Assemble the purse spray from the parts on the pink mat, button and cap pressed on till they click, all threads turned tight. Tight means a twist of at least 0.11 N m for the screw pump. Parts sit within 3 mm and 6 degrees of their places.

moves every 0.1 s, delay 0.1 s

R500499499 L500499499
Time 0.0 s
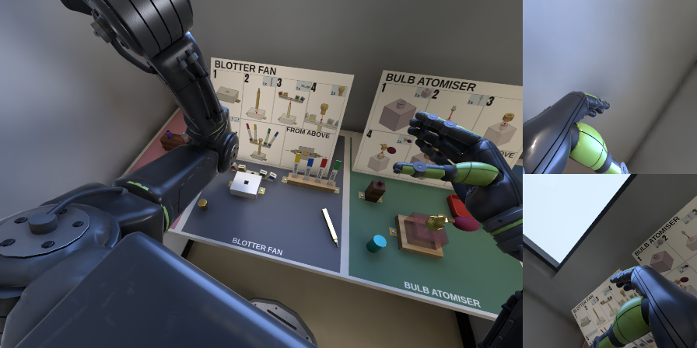C552 R559557311418505557556492582096t515488623i521606624m504606625r487607622l472604602e582622222 L447513357492523597595530501096t515512623i521394624m504394625r487393622l472396602e475582333

B498498506
B492495520
B484489537
B478485552
B475482560
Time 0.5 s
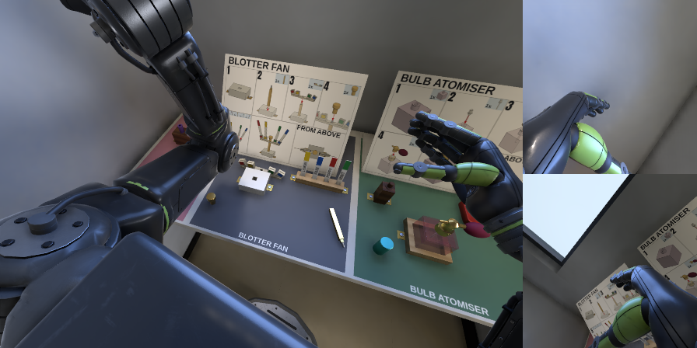C552 R559557310418505557556493582096t515488623i521606624m504606625r487607622l472604602e582621220 L447513356492524597595530501096t515512623i521394624m504394625r487393622l472396602e477581333

B476482560
B479484553
B484489540
B491494522
L499501503
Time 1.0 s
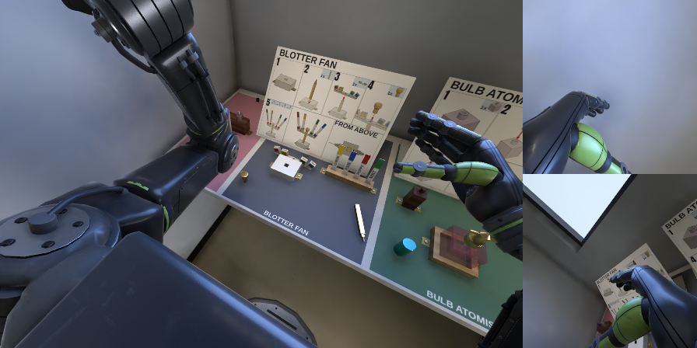C551 R559556311418504557556492582096t515488623i521606624m504606625r487607622l472604602e582622223 L447512357492523597595530501096t515512623i521394624m504394625r487393622l472396602e476582335

hold
hold
hold
hold
hold
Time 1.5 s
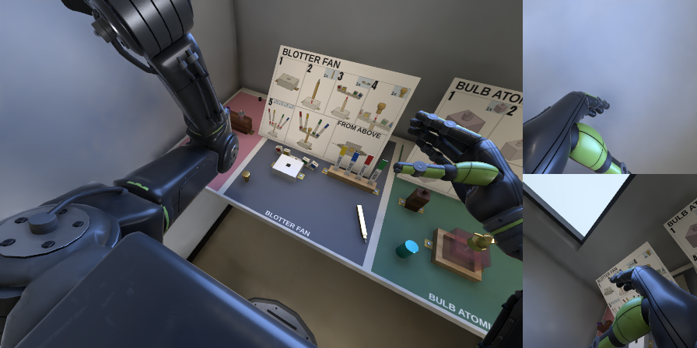C552 R559557311418505557556493582096t515488623i521606624m504606625r487607622l472604602e582622222 L447513357492524597595530501096t515512623i521394624m504394625r487393622l472396602e475582332

Lm500502500
Li498500500m500519499r500511501l500502501
Li496500500m500544485r500542494l502524507
Li495500500m502554462r502563467l506554496
L500499499m502539457r503549448l507560468
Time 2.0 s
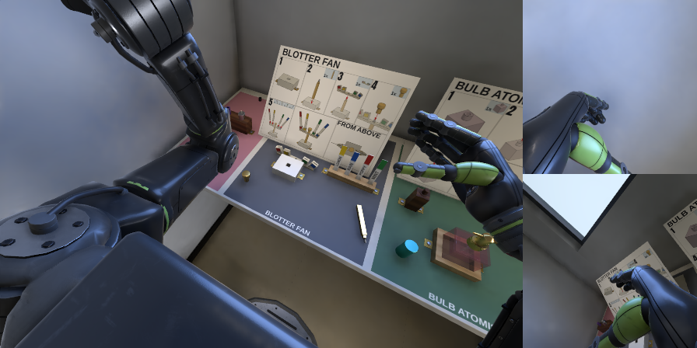C552 R559557311418505557556493582096t515488623i521606624m504606625r487607622l472604602e582622222 L447513357492523597595530501085t515512623i518395624m504429616r487425619l473412608e475582333

Li498500500m502516470l505537455
R500499499 Lr501503481l501510466
Lm500501494l500500486
Lt500499500i500501500m500500496r500500495l500499494
L500504504499503499500t500488501i500511501m500500497
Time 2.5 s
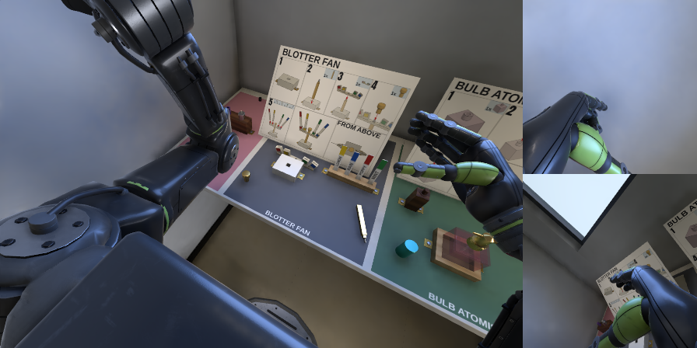C552 R559557311418505557556492582096t515488623i521606624m504606625r487607622l472604602e582622222 L447513357492523597595530501072t515512623i515395624m506456576r490461570l478462562e475582333

L501513512497507499500t500485501i500513501
L502523522495512498500t500486501i500515501
L503531530493516498500t500487500i500514500
L504535535492518498500t500486500i500513500
L504537537491519498500t500487500i500512500e494526485
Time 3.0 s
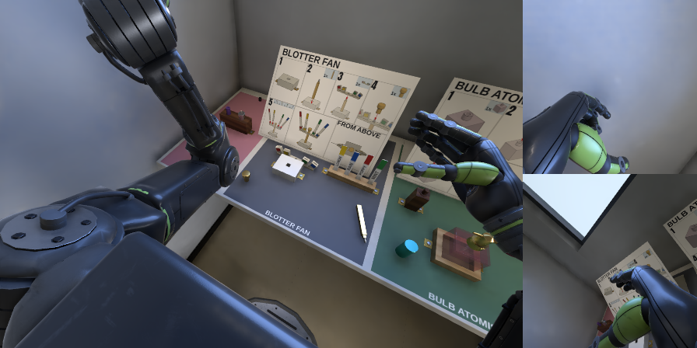C552 R559557311418505557556492582096t515488623i521606624m504606625r487607622l472604602e582622222 L449525368512532594594527479041t515492624i515416625m506456574r490460566l479461560e475590328

L505540537491520499500t500489500i500511500e481526486
L505541535491520500500t500492500i500505500e476525487
L505543533491519500500t500498500i500504500e475523486
L506545530491520501500t500498500e479521485
L507546526491520502500t500497499i500506499m500500499e478519484
